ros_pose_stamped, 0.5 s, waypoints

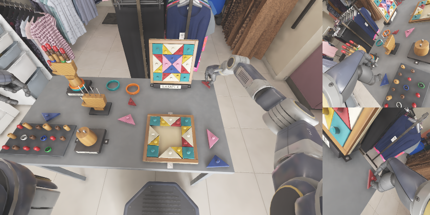R 718 -256 27, 0 0 -100, 94 34 0, 9, tips 15 29 124, 16 64 125, 7 43 74, -10 40 66, -22 39 59. L 411 528 221, 0 0 -100, -82 58 0, 14, tips 15 -27 124, 15 -68 125, 7 -44 74, -10 -40 66, -21 -39 59. Base. Head 2 55. Camera 106 4 618, 57 2 -82, 3 -100 0
right_pose: {position: {x: 0.7181, y: -0.2564, z: 0.0266}, orientation: {x: 0.576, y: 0.818, z: 0.000, w: 0.001}}
right_gripper: {position: 0.0092}
right_thumb: {thumb_x: 0.0151, thumb_y: 0.0293, thumb_z: 0.1242}
right_index: {index_x: 0.0157, index_y: 0.0636, index_z: 0.1255}
right_middle: {middle_x: 0.0066, middle_y: 0.0434, middle_z: 0.0740}
right_ring: {ring_x: -0.0100, ring_y: 0.0401, ring_z: 0.0659}
right_little: {little_x: -0.0216, little_y: 0.0387, little_z: 0.0591}
left_pose: {position: {x: 0.4108, y: 0.5277, z: 0.2209}, orientation: {x: 0.460, y: -0.888, z: 0.001, w: 0.003}}
left_gripper: {position: 0.0144}
left_thumb: {thumb_x: 0.0149, thumb_y: -0.0265, thumb_z: 0.1243}
left_index: {index_x: 0.0151, index_y: -0.0679, index_z: 0.1251}
left_middle: {middle_x: 0.0067, middle_y: -0.0439, middle_z: 0.0741}
left_ring: {ring_x: -0.0098, ring_y: -0.0401, ring_z: 0.0657}
left_little: {little_x: -0.0209, little_y: -0.0392, little_z: 0.0593}
base: {forward: 0.0000, left: 0.0000, turn_left: 0.000}
head: {pan: 0.033, tilt: 0.957}

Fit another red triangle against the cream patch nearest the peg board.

right_pose: {position: {x: 0.7183, y: -0.2562, z: 0.0257}, orientation: {x: 0.576, y: 0.818, z: 0.000, w: 0.001}}
right_gripper: {position: 0.0000}
right_thumb: {thumb_x: 0.0155, thumb_y: 0.0387, thumb_z: 0.1225}
right_index: {index_x: 0.0165, index_y: 0.0516, index_z: 0.1230}
right_middle: {middle_x: 0.0066, middle_y: 0.0434, middle_z: 0.0715}
right_ring: {ring_x: -0.0100, ring_y: 0.0401, ring_z: 0.0634}
right_little: {little_x: -0.0206, little_y: 0.0392, little_z: 0.0571}
left_pose: {position: {x: 0.4111, y: 0.5278, z: 0.2206}, orientation: {x: 0.460, y: -0.888, z: 0.001, w: 0.003}}
left_thumb: {thumb_x: 0.0147, thumb_y: -0.0263, thumb_z: 0.1243}
left_index: {index_x: 0.0149, index_y: -0.0676, index_z: 0.1251}
left_middle: {middle_x: 0.0066, middle_y: -0.0441, middle_z: 0.0737}
left_ring: {ring_x: -0.0098, ring_y: -0.0400, ring_z: 0.0657}
left_little: {little_x: -0.0206, little_y: -0.0392, little_z: 0.0594}
base: {forward: 0.0000, left: 0.0001, turn_left: 0.000}
